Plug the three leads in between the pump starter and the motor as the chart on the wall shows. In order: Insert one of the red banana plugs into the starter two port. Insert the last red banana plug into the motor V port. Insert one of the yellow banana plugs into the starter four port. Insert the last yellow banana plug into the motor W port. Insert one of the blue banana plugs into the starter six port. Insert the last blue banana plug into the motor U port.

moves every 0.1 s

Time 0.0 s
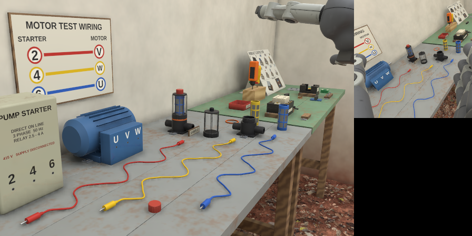C514 R565499416479507598593533517152t500408676i530590678m500590678r470590678e636415369

hold
B504500500
B516500500
B531500500
B544500500
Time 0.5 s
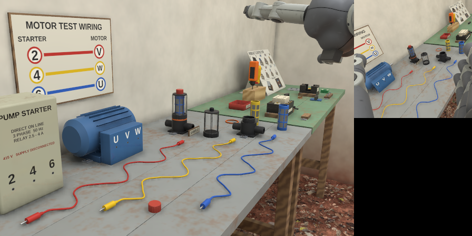C514 R558499422479507598593533517152t500408676i530590678m500590678r470590678e631415374

B552500500
B556500500
B555500500
B548500500
B538500500
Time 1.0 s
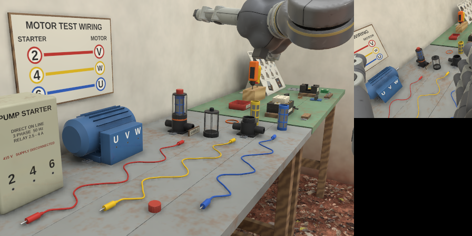C514 R536499441479507598593533517152t500408676i530590678m500590678r470590678e609415392

B524500500
hold
hold
hold
hold
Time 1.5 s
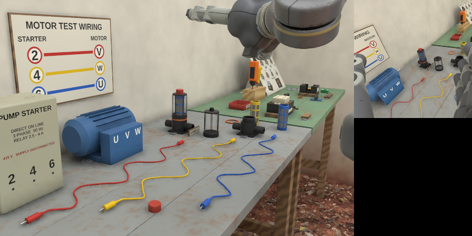C514 R533499443479507598593533517152t500408676i530590678m500590678r470590678e604415396

hold
hold
hold
Ri500503499r500503499
Ri500513494r500513494
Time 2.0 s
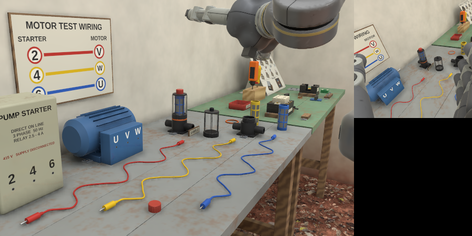C514 R533499443479507598593533517152t500408676i530592678m500590678r470592678e604415396

Ri500520490r500520490
Ri500528482r500528482
Ri500522485r500522485
Ri500515489r500515489
Ri500508494r500508494
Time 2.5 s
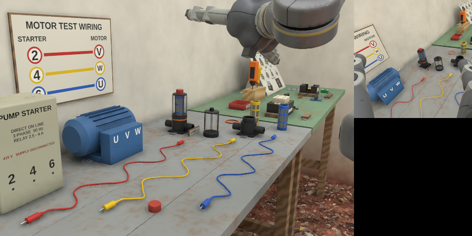C514 R533499443479507598593533517152t500407676i530623658m500590678r470623658e604415396

hold
Rt500501500m500499500
R498502500498503504500t500509500m500491500
R496504499496507510500t500512500m500488500
R494506499495509513500t500511500m500489500
R493507499495510514500t500509499m500490499
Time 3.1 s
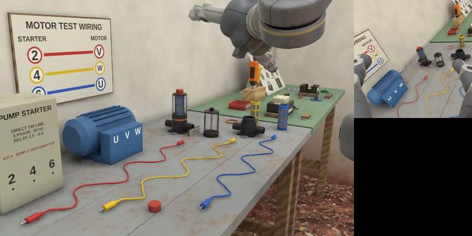C514 R532500443487509599589545508137t500418676i530625657m500579679r470625657e600417393

R493507499495510515500t500508499m500489499
R493506498495510515500t500507500m500489500
R493506498496510514500t500507500m500488500
R494506498496510515500t500507500m500487500
R493506498497510515500t500507500m500488500
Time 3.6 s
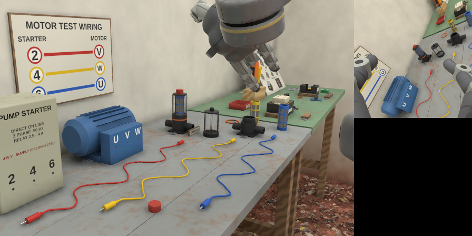C514 R528504442503516599571569487110t500428676i530625657m500561678r470625657e592421387

R493506498497510515500t500508500m500488500
R493506498498509515500t500508499m500488498
R494506498498509515500t500509500m500488494
R494507497499510515500t500510500m500488489
R493507497499510515500t500510500m500487484
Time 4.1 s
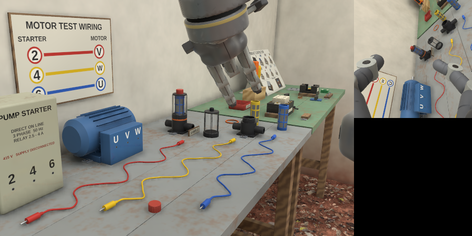C514 R525508441516521596544586474080t500439676i530625657m500542672r470625657e584425383

R492507497499510515500t500510500m500489488
R492506497500510516500t500510499m500490493
R492506497500509516500t500511493m500490498
R492507497500509515500t500512488m500489499
R493507497501510515500t500512484m500494500
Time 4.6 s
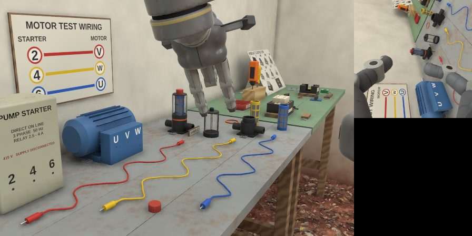C514 R520512439527527592511594469046t500456671i530625657m500525660r470625657e577429381

R492507497501510515500t500512487m500495500
R491507496501509516500t500510492
R492507496501509516500t500507497
R492506497502510515500t500506500
R491507497502510515500t500505501
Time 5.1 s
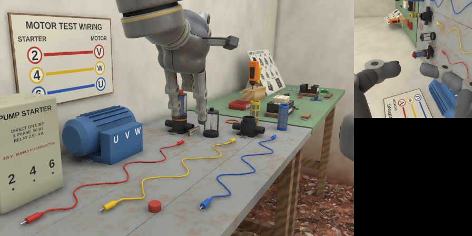C514 R516516437535533587477594474028t500470657i530625657m500521660r470625657e570433380

R491507496502509515500t500507501
R491507497502509515500
R491507497502510516500t500500499m500499500
R490507497503510516500t500503498i500497502m500492497r500497502
R490507496503509515500t500502500i500499500m500500499r500499500
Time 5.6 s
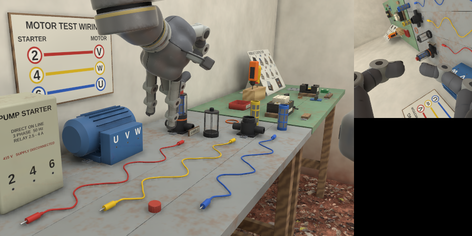C514 R511520435540540582446583486021t500475657i530624657m500519660r470624657e565438380

R490507496503509515500t500505498i500498502m500494497r500498502
R490507497503509515500t500501501i500502498m500504502r500502498
R490507497503509516500
R490508496503509516500i500501499m500504502r500501499
R489507496503509515500
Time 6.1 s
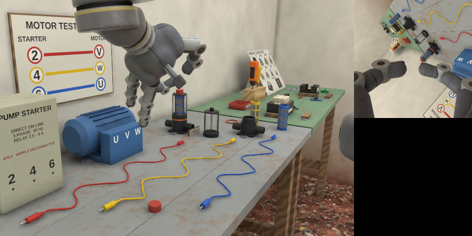C514 R505524432542547578423564503019t500478658i530624657m500519660r470624657e560441379

R488507497503510515500
R489507497503510515500
R489507497503509516500
R488507496503509516500
R488508496504509515500
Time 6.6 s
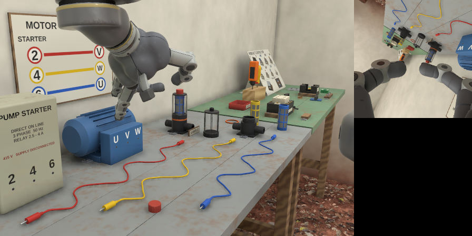C514 R498528430541554574410538523019t500477658i530625657m500520660r470625657e557445379

R488508496504509515500
R488507496503509515500
R487507497503509516500
R487508497503509516500
R487507496503509515500
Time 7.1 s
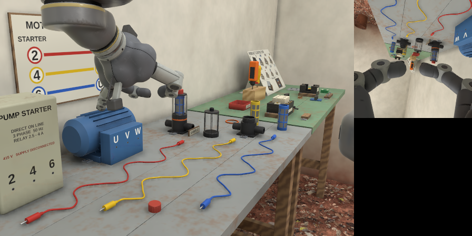C514 R491533428538560571409509541019t500477658i530625657m500520660r470625657e554448379

R487507496503510515500e496507495
R486507496503510516500
R486507496503509516500
R486507496503508515500
R490505497502506511500
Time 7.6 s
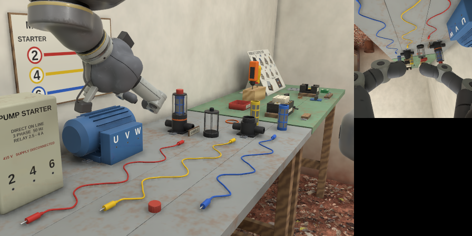C514 R483537426533565569420480557019t500477658i530625657m500520660r470625657e551452377

R496502499501503505500
R500500500
hold
hold
R496502499500502505500
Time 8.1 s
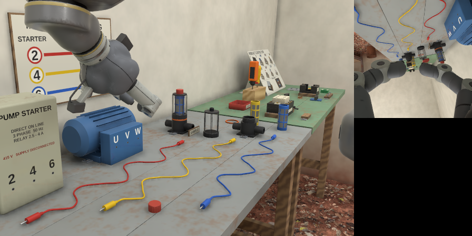C514 R482538426531566568423475559019t500477658i530625657m500520660r470625657e551453377

R490505497501506511500
R486507496502509515500
R485508495503509516500
R485507495503509516500
R485507495502509516500
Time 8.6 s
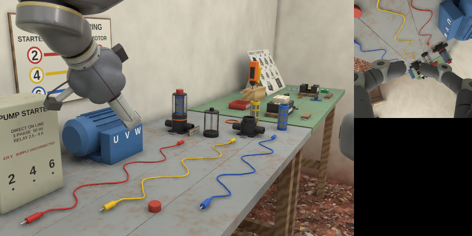C514 R474542423523570567445453569019t500477658i530625657m500520660r470625657e549456375

R485507495501509516500
R484507495501509516500
R484507495501509516500
R484508494501509516500
R484508494500509516500
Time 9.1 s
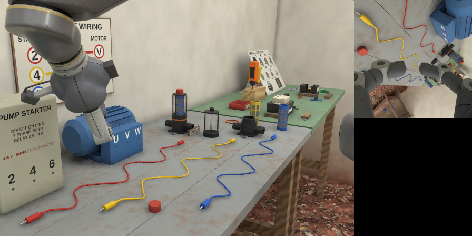C514 R464546420513574566475438574019t500477658i530625657m500520660r470625657e548459374

R484507494500508516500
R484507494500508517500
R484508493500508517500
R483508492499508516500
R483508492499509516500
